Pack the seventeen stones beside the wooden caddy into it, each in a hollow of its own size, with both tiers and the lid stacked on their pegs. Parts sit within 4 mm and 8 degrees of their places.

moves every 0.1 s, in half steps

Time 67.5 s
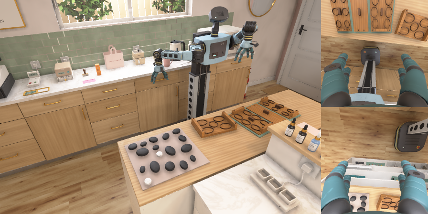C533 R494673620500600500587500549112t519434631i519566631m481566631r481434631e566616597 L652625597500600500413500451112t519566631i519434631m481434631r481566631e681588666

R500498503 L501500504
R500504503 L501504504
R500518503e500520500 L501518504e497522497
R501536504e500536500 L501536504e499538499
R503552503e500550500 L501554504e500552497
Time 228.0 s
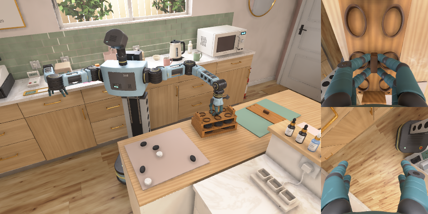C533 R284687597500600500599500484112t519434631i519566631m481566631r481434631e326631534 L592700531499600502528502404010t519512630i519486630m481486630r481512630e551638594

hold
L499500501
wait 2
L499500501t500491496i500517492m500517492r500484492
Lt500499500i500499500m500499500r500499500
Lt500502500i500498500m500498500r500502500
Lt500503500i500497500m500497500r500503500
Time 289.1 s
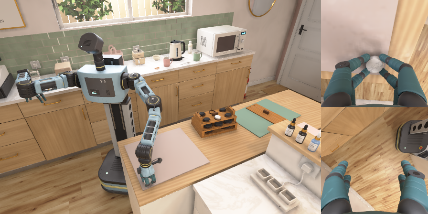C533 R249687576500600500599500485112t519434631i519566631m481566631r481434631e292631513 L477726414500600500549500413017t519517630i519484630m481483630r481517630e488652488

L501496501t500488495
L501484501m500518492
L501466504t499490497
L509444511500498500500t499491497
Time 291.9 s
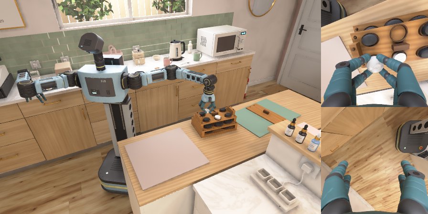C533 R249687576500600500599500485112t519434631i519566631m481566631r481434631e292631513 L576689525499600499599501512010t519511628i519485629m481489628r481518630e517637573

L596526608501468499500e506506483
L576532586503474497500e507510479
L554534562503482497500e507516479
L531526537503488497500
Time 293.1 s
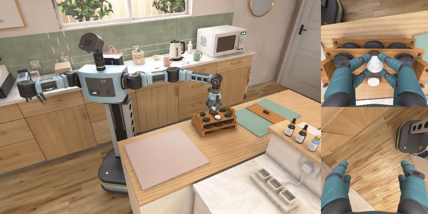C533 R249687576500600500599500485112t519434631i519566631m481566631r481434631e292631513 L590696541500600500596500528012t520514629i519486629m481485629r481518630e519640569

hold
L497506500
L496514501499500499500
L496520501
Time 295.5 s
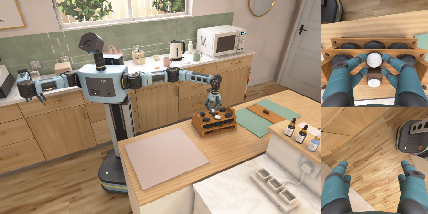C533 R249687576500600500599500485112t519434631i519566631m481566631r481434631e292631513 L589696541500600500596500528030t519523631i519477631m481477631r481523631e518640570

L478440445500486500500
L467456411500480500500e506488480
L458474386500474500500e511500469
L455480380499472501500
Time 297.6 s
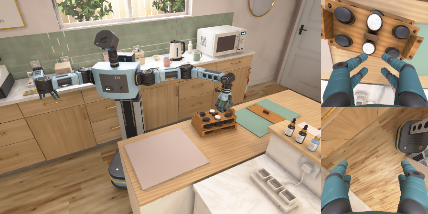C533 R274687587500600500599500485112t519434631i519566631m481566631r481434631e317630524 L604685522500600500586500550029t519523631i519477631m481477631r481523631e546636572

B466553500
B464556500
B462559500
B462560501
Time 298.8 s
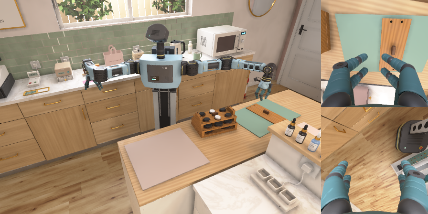C533 R354686622500600500599500485112t519434631i519566631m481566631r481434631e396630559 L684685558500600500586500550029t519523631i519477631m481477631r481523631e625636607

B475539500
B479534500
B482528500
B486521500
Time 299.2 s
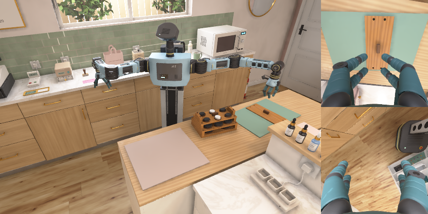C533 R370686629500600500599500485112t519434631i519566631m481566631r481434631e412630566 L700686565500600500586500550029t519523631i519477631m481477631r481523631e641636614

B491514500
B495508501
hold
hold
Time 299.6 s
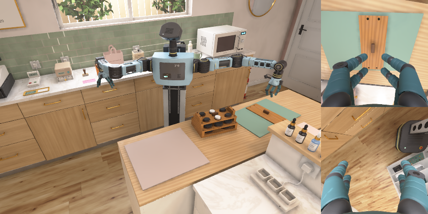C533 R374687630500600500599500485112t519434631i519566631m481566631r481434631e417630568 L705685568500600500586500551029t519523631i519477631m481477631r481523631e646636617

hold
hold
hold
hold
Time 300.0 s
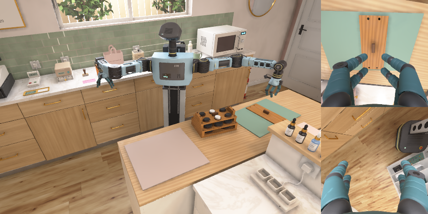C533 R374687630500600500599500485112t519434631i519566631m481566631r481434631e417630568 L704685567500600500586500551029t519523631i519477631m481477631r481523631e646636616

hold
hold
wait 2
L500516500
L499538499
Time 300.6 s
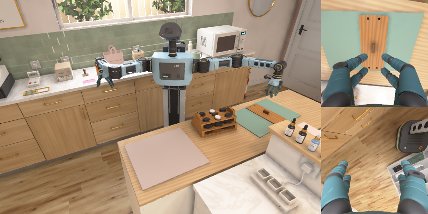C533 R374687630500600500599500485112t519434631i519566631m481566631r481434631e417630568 L704687567500600500586500551029t519523631i519477631m481477631r481523631e646636616

L499572496
L497602494500502500500
L497622492
L497626492500502500500e503528477
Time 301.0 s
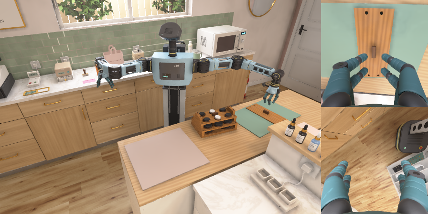C533 R374687630500600500599500485112t519434631i519566631m481566631r481434631e417630568 L704704566500600500587500550029t519523631i519477631m481477631r481523631e646639615

L497614494e503528477
L500594497e501528479
L500568500e501518482
L499544501
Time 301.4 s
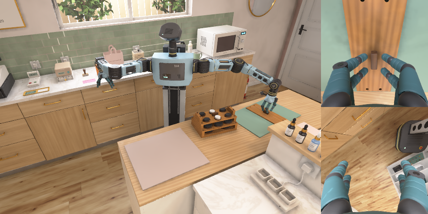C533 R374687630500600500599500485112t519434631i519566631m481566631r481434631e417631568 L704720565500600500587500550029t519523631i519477631m481477631r481523631e647643611

L499522501
hold
hold
Lt500495500i500505500m500505500r500495500
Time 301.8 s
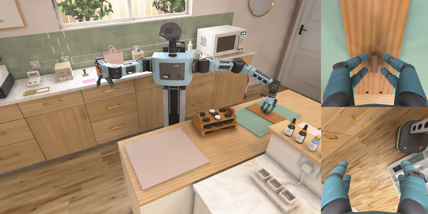C533 R374687630500600500599500485112t519434631i519566631m481566631r481434631e417630568 L704722565500600500587500550029t519523631i519477631m481477631r481523631e647644610

hold
Lt500495500i500505500m500505500r500495500
Lt500495500i500505500m500505500r500495500
Lt500495500i500505500m500505500r500495500
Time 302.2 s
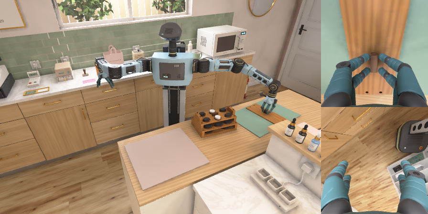C533 R374687630500600500599500485112t519434631i519566631m481566631r481434631e417630568 L704722565500600500587500550016t519516631i519484631m481483631r481516631e647644610

Lt500495500i500505500m500505500r500495500
Lt500497500i500500499m500499500r500495500
Lt500496498i500506498m500505498r500495498
Lt500488495i500519492m500519492r500483493
Lt500481490i500530484m500530484r500473485
L499496501t500479489i500533481m500532481r500470482
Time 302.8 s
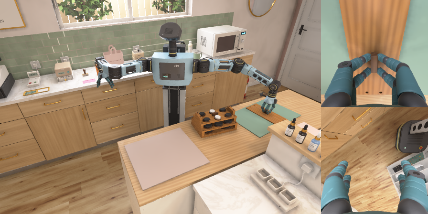C533 R374687630500600500599500485112t519434631i519566631m481566631r481434631e417630568 L704722565500600500587500550010t519512630i519486631m481486631r481512631e647644610

L499482501
L499464501500502500500m500531482
L492436500500506500500
L480414497500510500500
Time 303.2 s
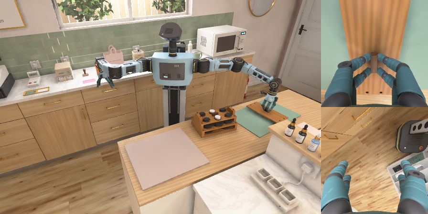C533 R374686630500600500599500485112t519434631i519566631m481566631r481434631e417630568 L704716565500600500588500548010t519512630i519486631m481486631r481512631e647643612

L459412493500522500500
L439422488500534500500e492488545
L425432482500542500500
L418438481499546501500
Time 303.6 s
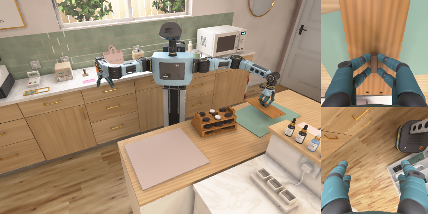C533 R374687630500600500599500485112t519434631i519566631m481566631r481434631e417630568 L694702562501600500595499530010t519512630i519486631m481486631r481512631e645640620

L415440481499548501500
L415442481500548503500
L415442481501548501500
L415442481501548501500e493496518
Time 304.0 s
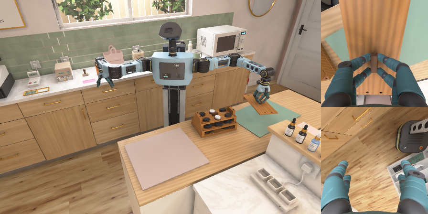C533 R374687630500600500599500485112t519434631i519566631m481566631r481434631e417630568 L680693559501600500600499503010t519512630i519486631m481486631r481512631e643637625

L414442482500548503500e494498514
L414444482500548503500e496498510
L414450482500548503500e500500500
L414458479501548501500
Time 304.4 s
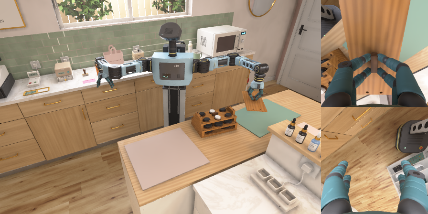C533 R374687630500600500599500485112t519434631i519566631m481566631r481434631e417630568 L665684555501600500597499475010t519512630i519486631m481486631r481512631e642637628

L414472479500548503500
L414484479500550503500
L415494481500550503500
L415496481500550503500
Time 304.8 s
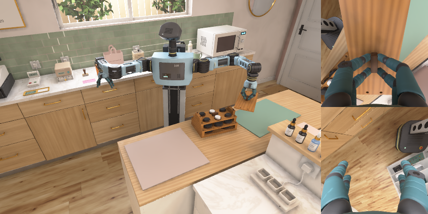C533 R374687630500600500599500485112t519434631i519566631m481566631r481434631e417630568 L651681551501600500586499449010t519512630i519486631m481486631r481512631e643636627

L414498482500548503500e507508482
L414498482501548501500
L415498481500548500500
L415496481499548501500
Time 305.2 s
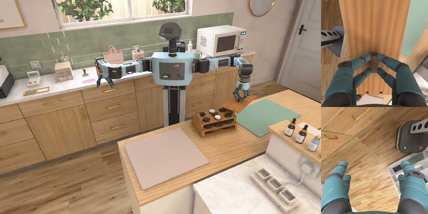C533 R374687630500600500599500485112t519434631i519566631m481566631r481434631e417630568 L637681547501600500568500427010t519512630i519486631m481486631r481512631e644637623

L415496481499548501500
L416496482500548503500
L416498482501546501500
L421498484500544503500e510506450
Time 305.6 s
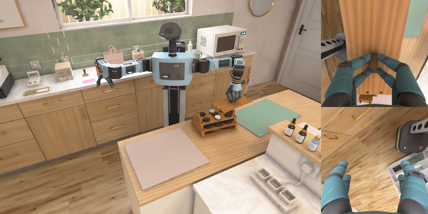C533 R374687630500600500599500485112t519434631i519566631m481566631r481434631e417630568 L622681544501600500545500411010t519512630i519486631m481486631r481512631e646636616

L432498486499538501500
L448496490499530501500
L466496495500520500500
L482498499
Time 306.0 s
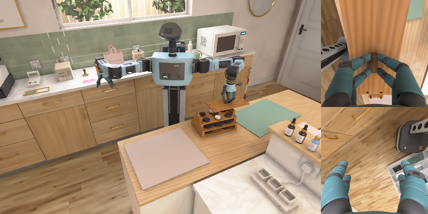C533 R374687630500600500599500485112t519434631i519566631m481566631r481434631e417630568 L614680541501600500529500404010t519512630i519486631m481486631r481512631e647637609

hold
L499498501499502501500
hold
hold
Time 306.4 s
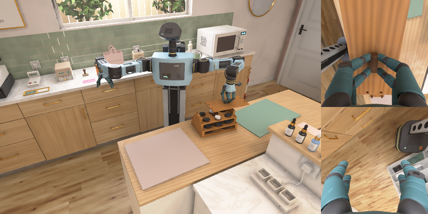C533 R374687630500600500599500485112t519434631i519566631m481566631r481434631e417630568 L613681541500600500528500404010t519512630i519486631m481486631r481512631e647637609

hold
B502496500
B508486499
B516473499
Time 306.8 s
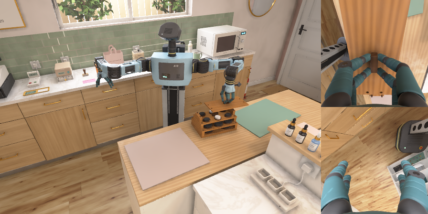C533 R371686629499600500599501485112t519434631i519566631m481566631r481434631e414630567 L611681540499600499528500404010t519512630i519486631m481486631r481512631e644637608

L489496497t500481490r500470481 B522463498
B523461498
L493498499501500499500 B519468498
L506500503 B512481499
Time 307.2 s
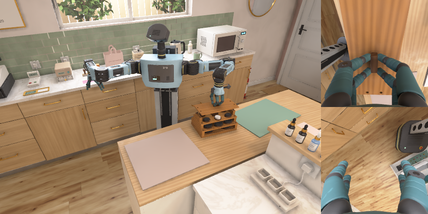C533 R352688622501600501599499485112t519434631i519566631m481566631r481434631e398630561 L591680532501600500527500404010t519512630i519486631m481486631r481512630e628637600

hold
hold
hold
hold
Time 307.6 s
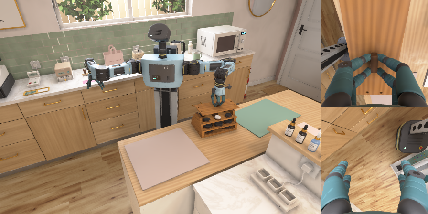C533 R354686623500600500599500485112t519434631i519566631m481566631r481434631e396630560 L593681533500600500527500404010t519512630i519486631m481486631r481512630e626637600

hold
hold
hold
hold
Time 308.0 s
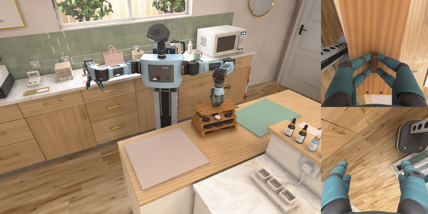C533 R353687623500600500599500485112t519434631i519566631m481566631r481434631e396630560 L592681532500600500527500404010t519512630i519486631m481486631r481512630e626637599

L504506501
L501516499
L500522497503500500500
L500524500
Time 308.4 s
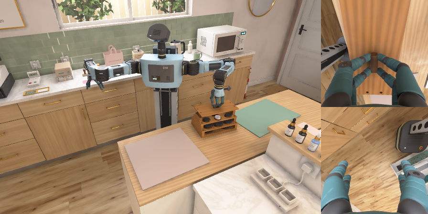C533 R353687623500600500599500485112t519434631i519566631m481566631r481434631e396630560 L592684531500600501527501404010t519512630i519486631m481486631r481512630e626637599

L501518501
L501512501
hold
hold
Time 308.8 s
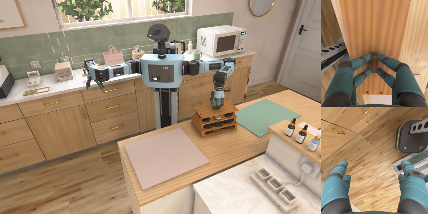C533 R353687623500600500599500485112t519434631i519566631m481566631r481434631e396630560 L592686531500600502527501404010t519512630i519486631m481486631r481512630e627637599

hold
hold
L500500503
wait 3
L499498501
L499500501
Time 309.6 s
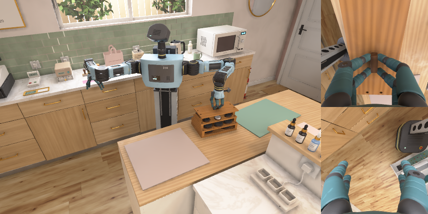C533 R353687623500600500599500485112t519434631i519566631m481566631r481434631e396630560 L592686531500600501527501404010t519512630i519486631m481486631r481512630e626637599

L499506501
L499510501500498500500
L499512501
L499512501
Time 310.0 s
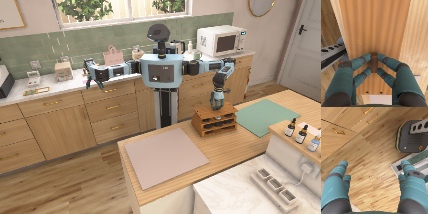C533 R353687623500600500599500485112t519434631i519566631m481566631r481434631e396630560 L592688531500600502528502404010t519512630i519486631m481486631r481512630e627637599

L500510503
hold
hold
hold
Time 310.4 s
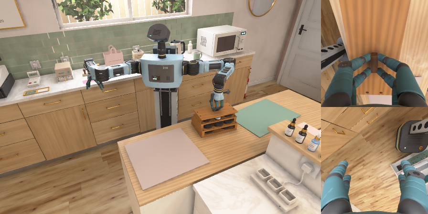C533 R353687623500600500599500485112t519434631i519566631m481566631r481434631e396630560 L592689531500600502528502404010t519512630i519486631m481486631r481512630e627637599

hold
L500500500t500490496i500518492m500517492r500484492
Lt500499500i500499500m500501500r500501500
Lt500502500i500498500m500498500r500502500
Lt500504500i500497500m500497500r500503500
hold
